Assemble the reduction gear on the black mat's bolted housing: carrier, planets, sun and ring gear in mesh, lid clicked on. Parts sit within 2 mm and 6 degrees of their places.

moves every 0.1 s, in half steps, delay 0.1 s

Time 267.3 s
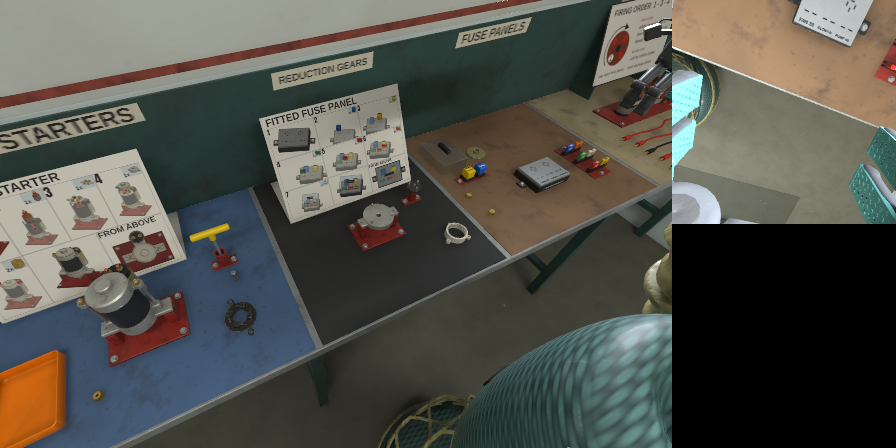C550 R671593415500600500586500551112e589509332

hold
R489502499
R474506499500502500500
R449514501500504500500e482498476
R427522502500506500500e498484451
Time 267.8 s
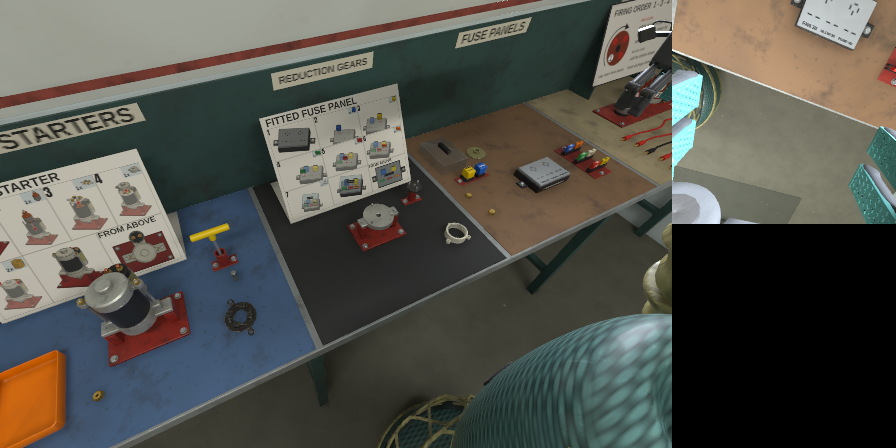C550 R665595416500600500587500550112e586509330

R411526501500506500500e510476434
R403526500500506500500e517474433
R398528502502506501500e521476439
R395530503501508503500e527478446
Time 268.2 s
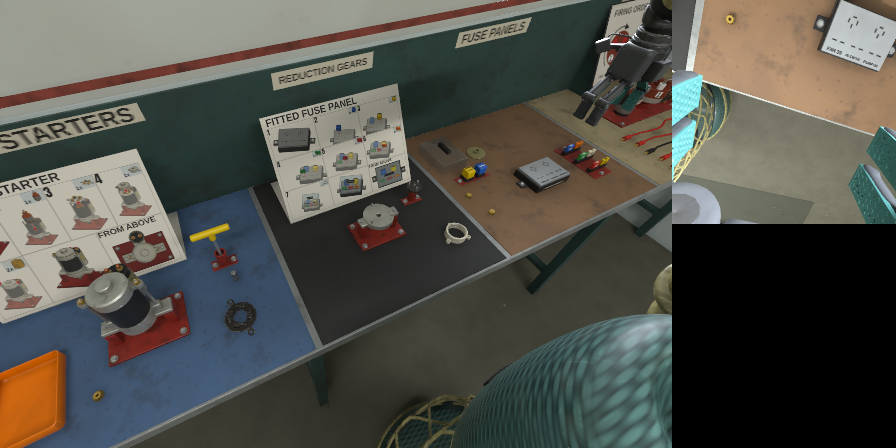C550 R644601415501600500589499545112e589504316

R396530501501508503500e524484458
R398530502499508502500e519488469
R395530503499506502500e516490479
R395530505501506503500e516490485
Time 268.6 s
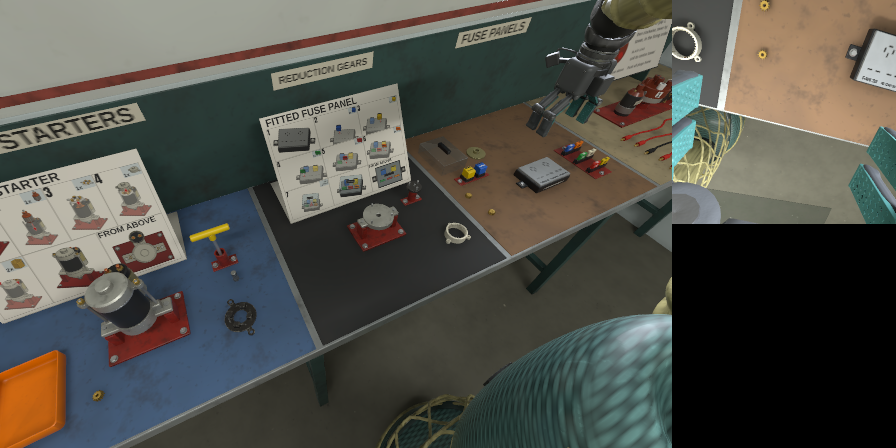C550 R622608415501600500592499540112e592502309

R395530503501508503500e500498491
R398530502501508503500e497500497
R395530503501506503500e501500503
R395530503501506503500e507500510
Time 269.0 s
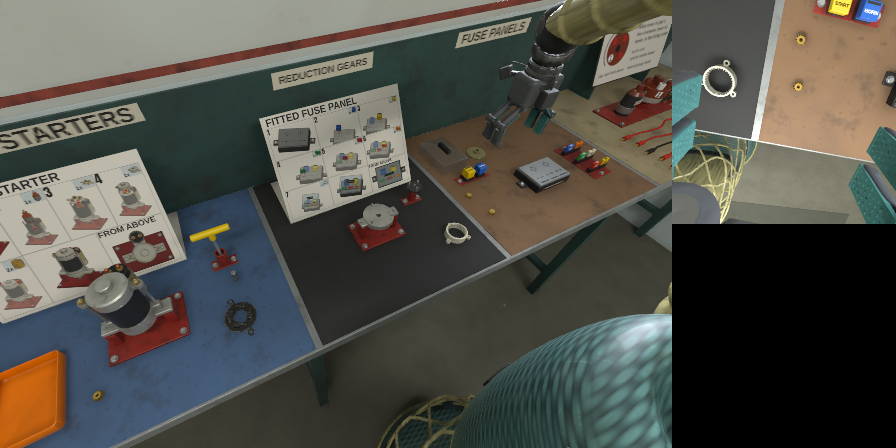C550 R596616415501600500594499534112e590502308

R397532504499508502500e496504514
R397532504499508502500e494506519
R395532503499508502500e502504525
R397530504501508503500e503504528
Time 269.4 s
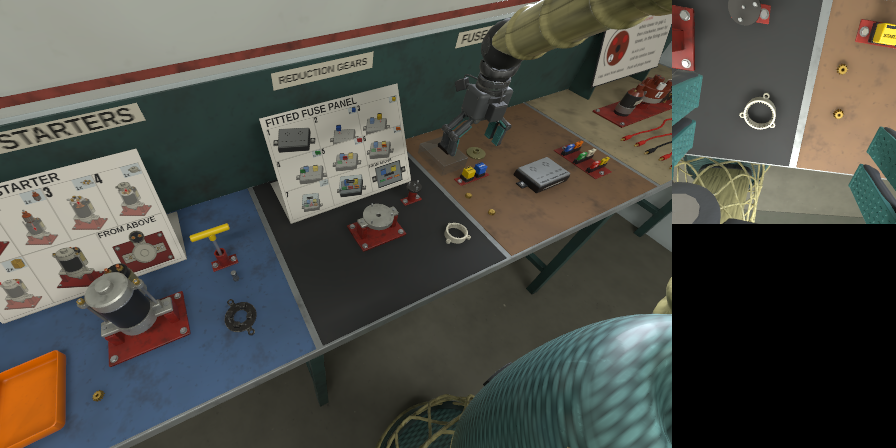C550 R576622414501600500596499529112e588503312

R404528502501506503500e504504530
R415526503501506503500e501506531
R437518504e503504528
R460510501499502502500e508502521
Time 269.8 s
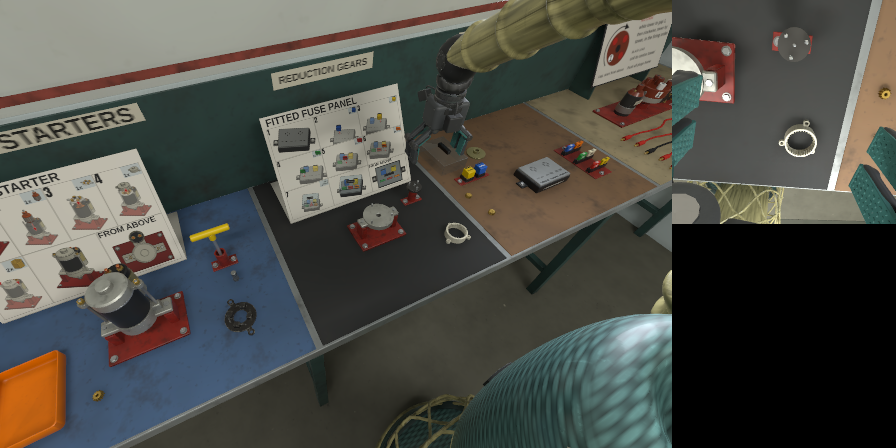C550 R558627414501600500597499525112e587505317

R479506502e509500515
R493504501e506500507
Re505498502
hold
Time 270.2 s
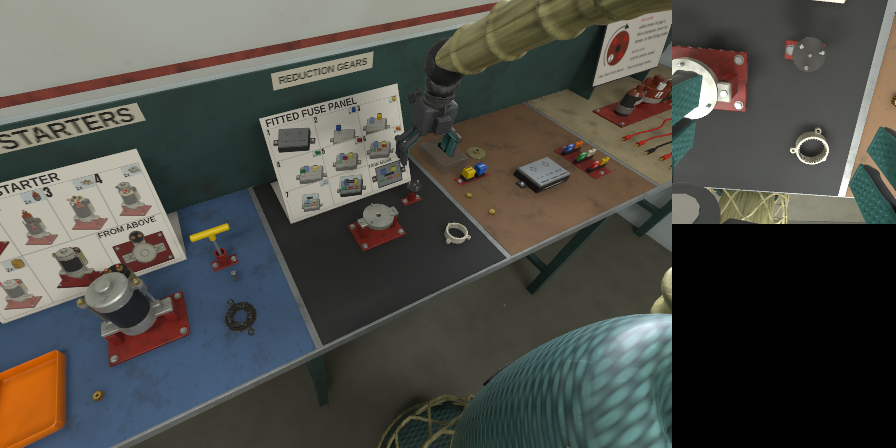C550 R555628414500600500597500524112e588505319

R500498500502500501460
R502508505500500500460
R503524512500500500460
R506546525500498500467
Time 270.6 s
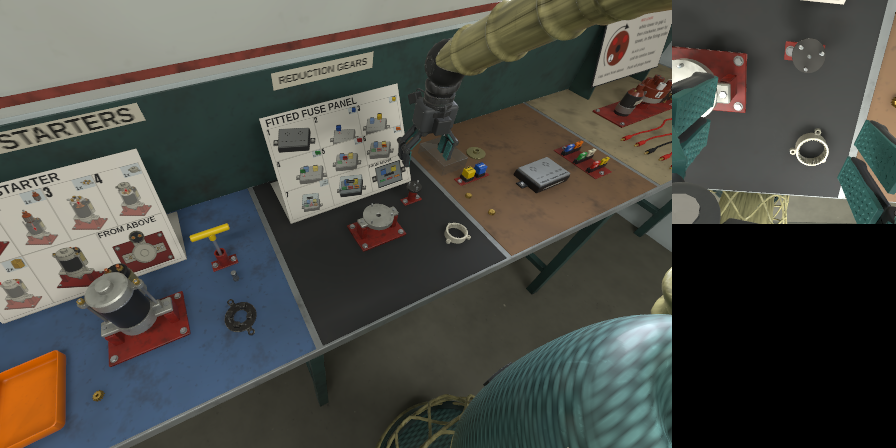C550 R556631416500600500597500524074e588505322

R508566535
R509574539500498500500
R509572537502496501500
R506556529
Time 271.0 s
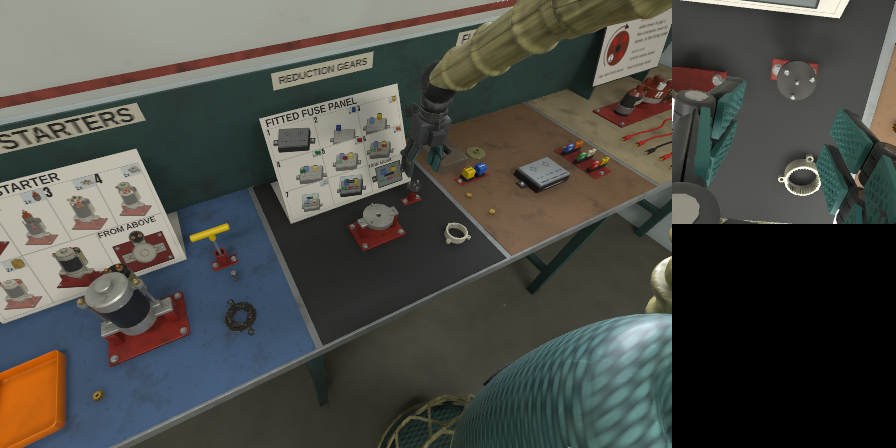C550 R557646424500600500596500526066e586511336

R505538518
R502518510
hold
hold
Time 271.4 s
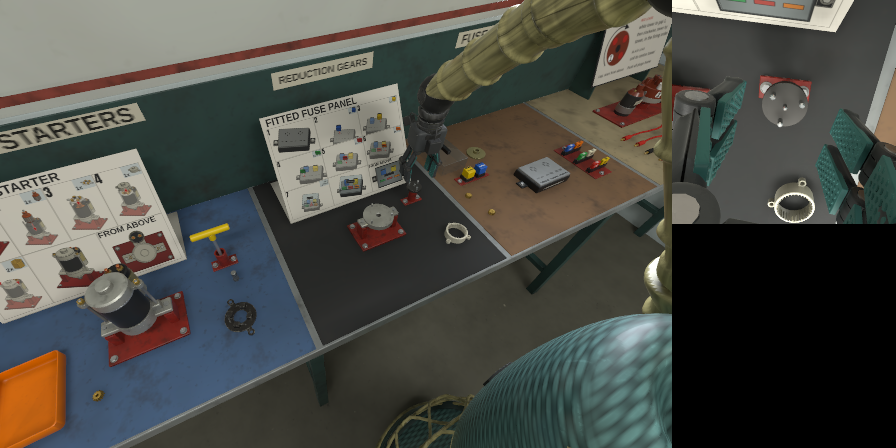C550 R558651427500600500596500527066e586513341

hold
R500502500
R500518500
R501534498
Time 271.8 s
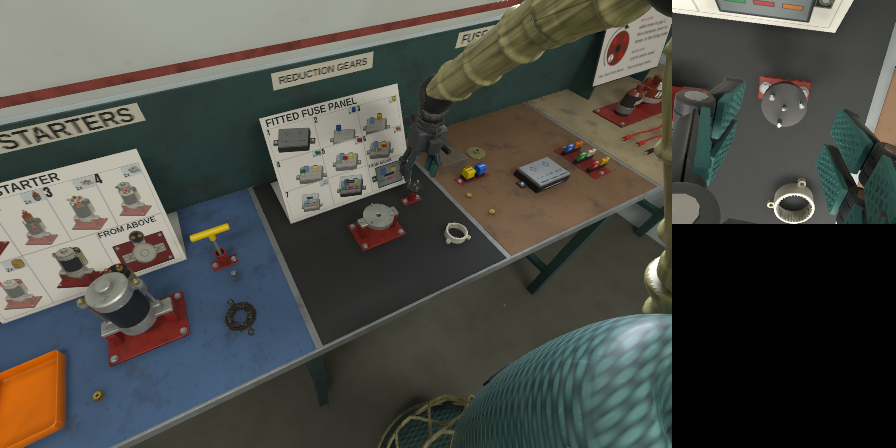C550 R558652427500600501596500527066e585514342

R501544498
R500544500
R500536500
R500528500
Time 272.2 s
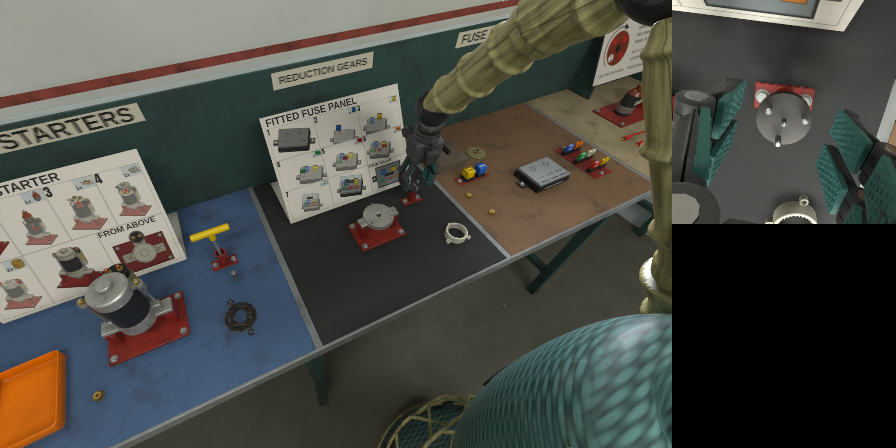C550 R558662426500600500596500527066e583517347

R500514500
R501504498
hold
hold
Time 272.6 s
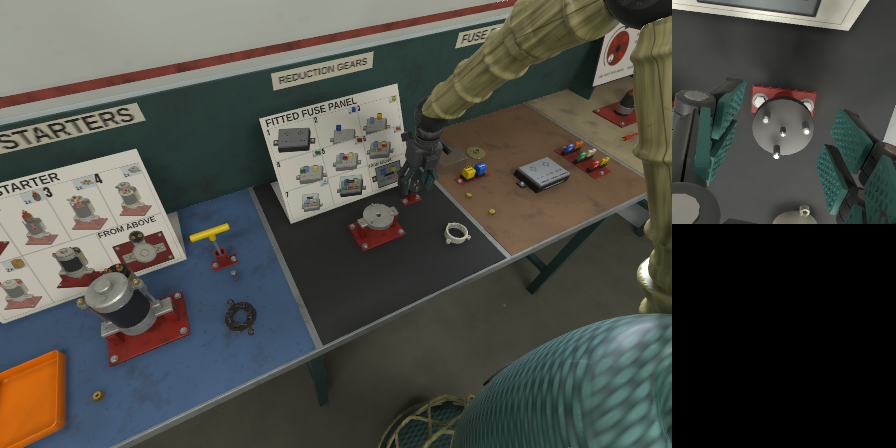C550 R558664426500600501596500527066e583518348

R498500499498500499460
R498500499498500499460
R500498500500500500460
R500498500500500500460
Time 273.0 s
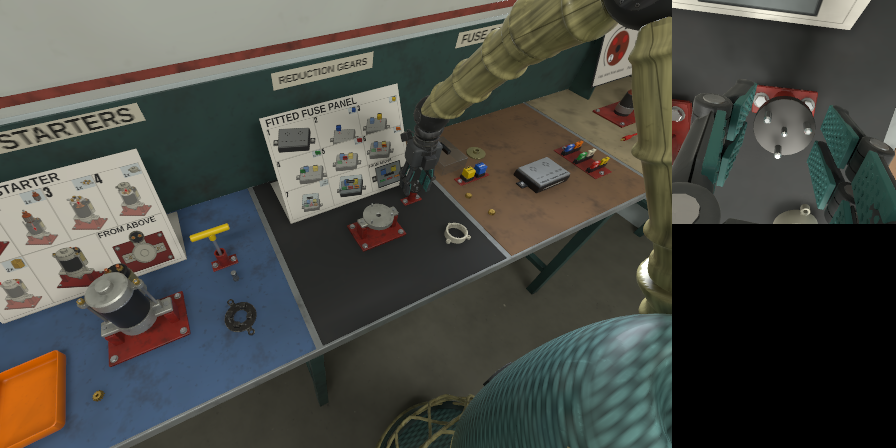C550 R558664426500600500596500527042e583518348

R500500500500500500490
R500500500500500500490
R500496500500500500490
R500484500
R498468499
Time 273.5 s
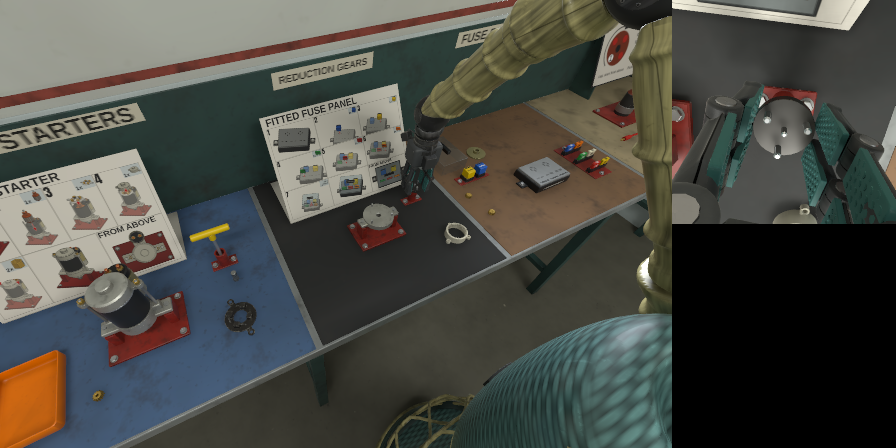C550 R558663427500600500596500527042e583518348

R498450499
R500438500e505478460
R501436498
R497438497500502500500
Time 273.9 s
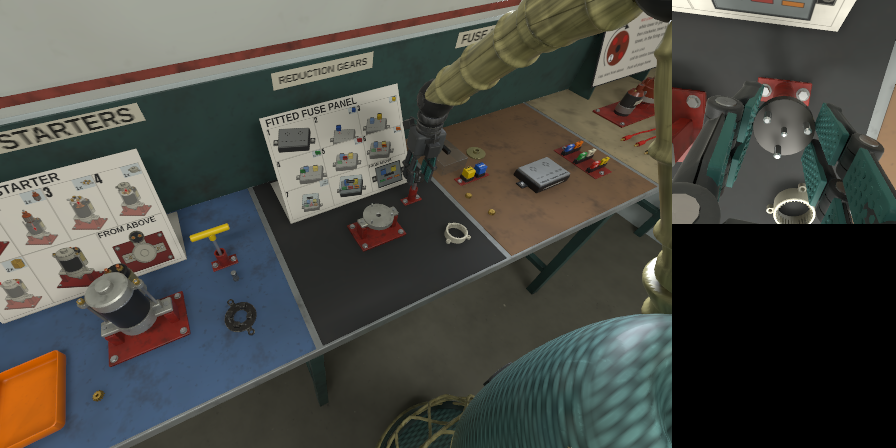C550 R558649426500600500596500526042e585513340

R479450479500508500500
R457462459500514500500
R441474442501518498500e474490442
R431480433500520500500e498486455
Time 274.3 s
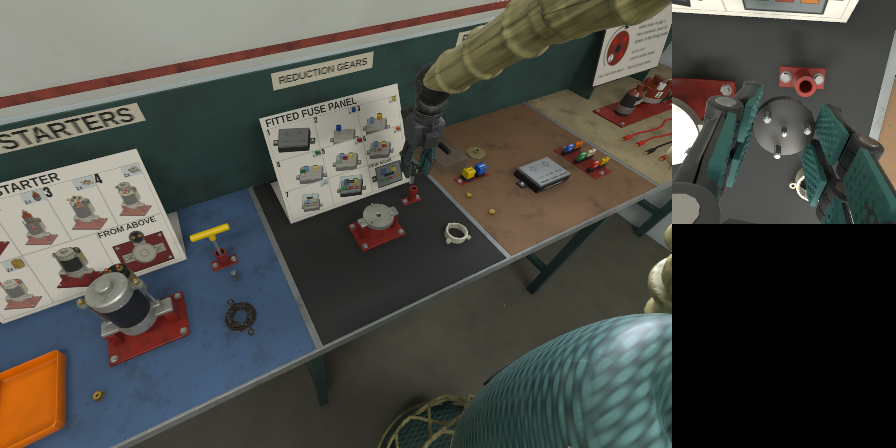C550 R550642418500600501598499517042e582510329

R430488431499522502500e518482471
R430494431499524502500e523484484
R431500435499522502500e517490492
R438506443499518502500e512494497
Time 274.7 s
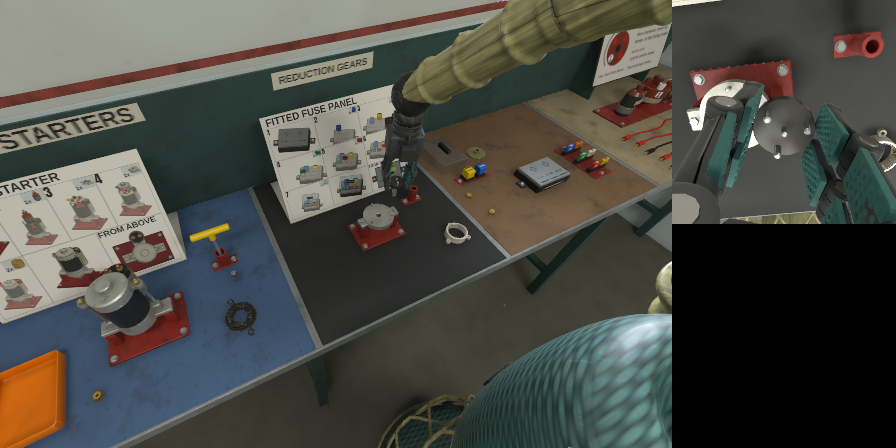C550 R534641401500600501600500499042e585507323

R455506455499514502500e514496504
R470504469499510502500e515498511
R484502486e511498509
Re506500507
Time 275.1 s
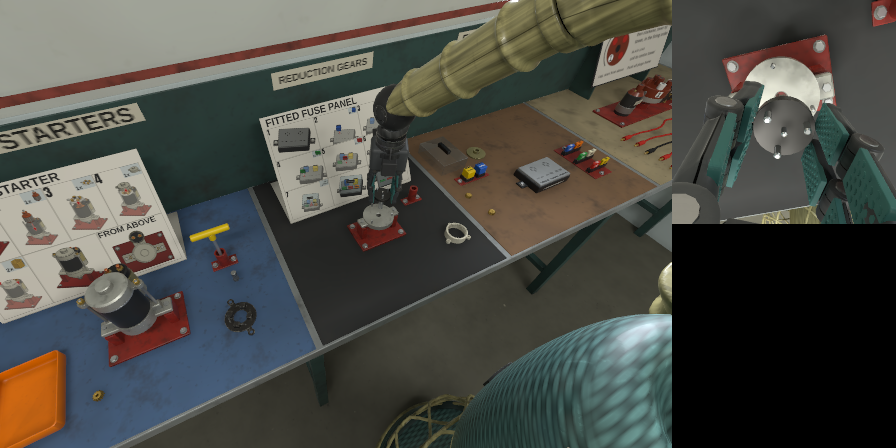C550 R529642396500600501600500493042e587507324

hold
hold
R501510498
R500520500
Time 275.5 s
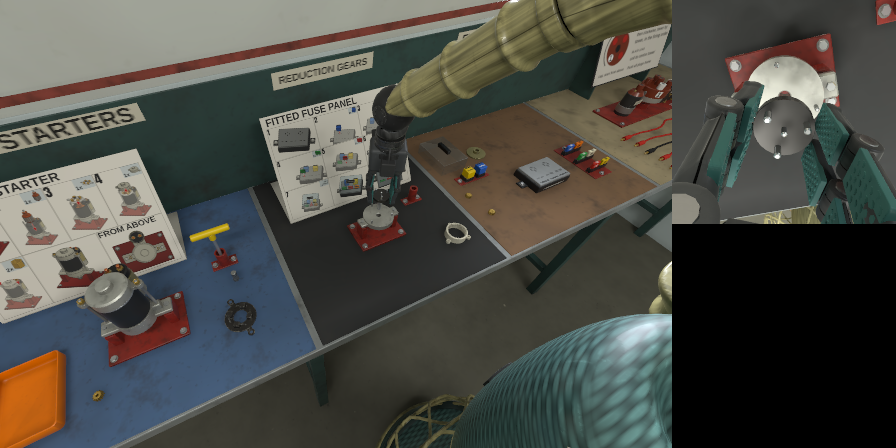C550 R528643395500600501600501493042e587507324

R500522500
R500518500
R500516500
R500516500
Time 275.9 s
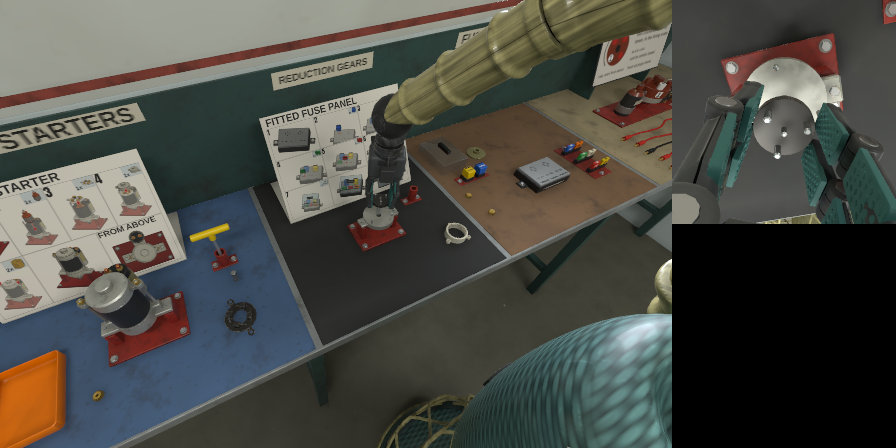C550 R528647396500600501600501493042e585508327

R500524500
R501532498
R500540500
R500538500
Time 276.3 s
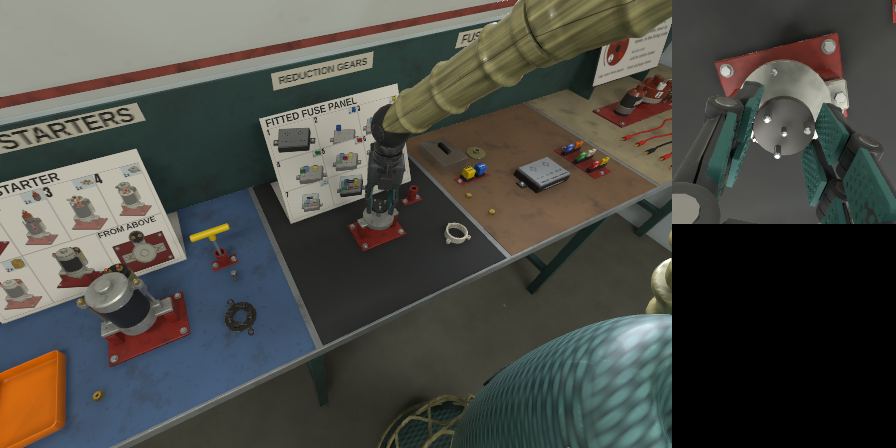C550 R529654396500600501600500493042e582511330

R500530500
R500522500
R498512499
hold
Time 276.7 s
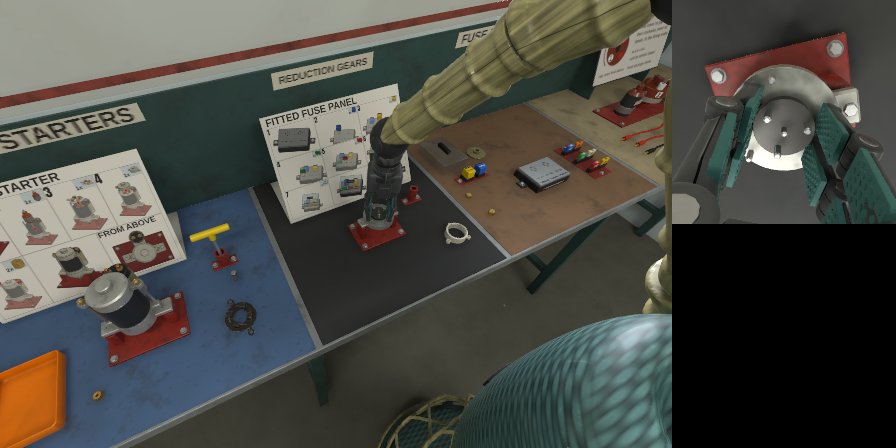C550 R529659396500600501600500493042e580513332

hold
R500502500500500500512
hold
hold
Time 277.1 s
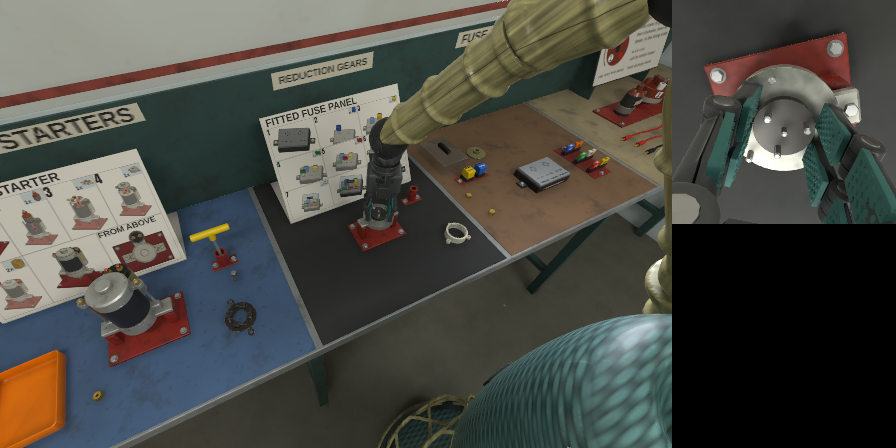C550 R528660396500600500600500493054e579513332

hold
R500490500
R500474500
R506458501
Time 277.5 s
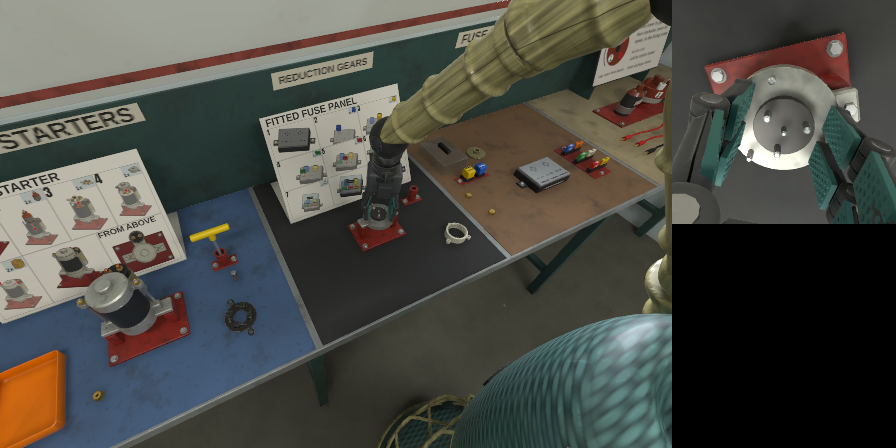C550 R529656396500600501600500493054e581512331

R516450503
R538458513500500500492
R568480524503500499500
R589496532
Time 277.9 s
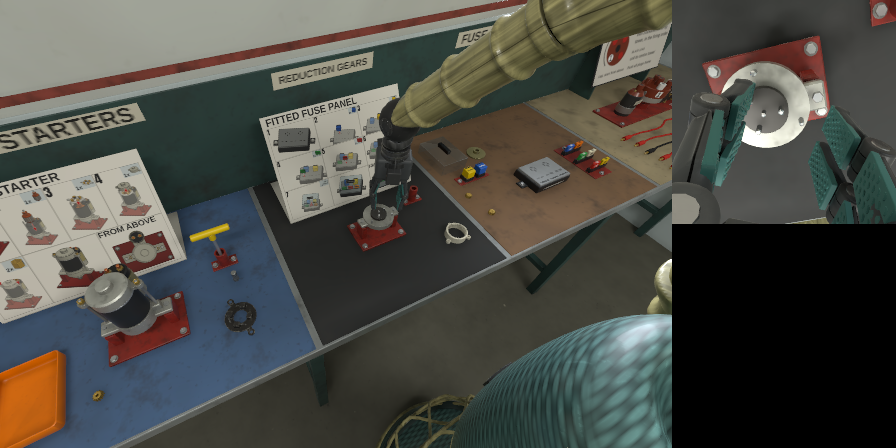C550 R537649399500600502600500493046e589507329

R599500534
R601502535503500499500
R601504533
R601506535503500499500
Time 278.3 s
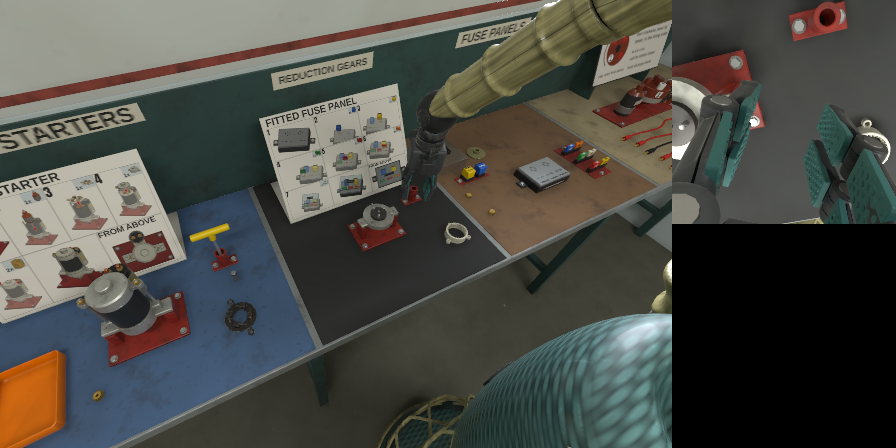C550 R561649408500600503600501493046e601505334

R599514534503502499500
R599522534503502497500
R597530533503500497500
R594536534
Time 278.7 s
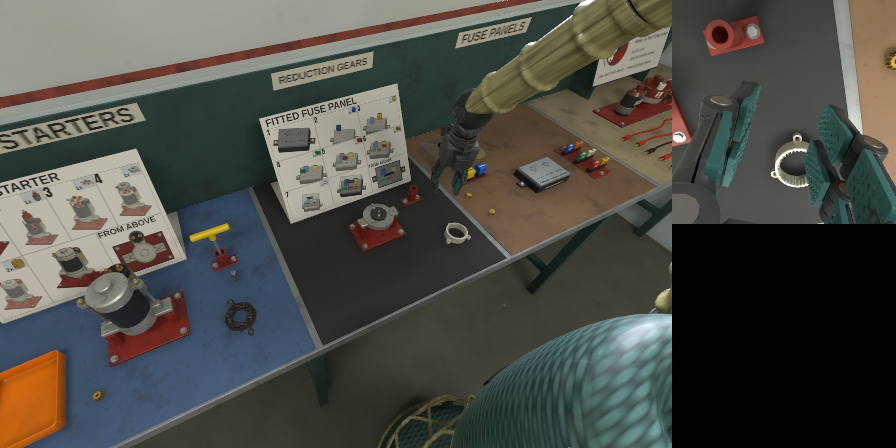C550 R580654416500600505600501492046e612505341

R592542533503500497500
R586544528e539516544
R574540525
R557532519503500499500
